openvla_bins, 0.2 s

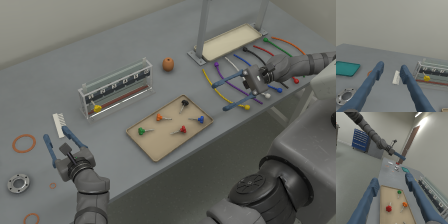R 183 -53 1220, -86 41 -30, -44 -90 3, 69. L -336 73 1102, -57 -53 63, 82 -42 39, 42. Camera 1118, 5 -63 -77

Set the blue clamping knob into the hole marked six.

121 136 152 91 164 126 125 128 128 128 128 128 128 87
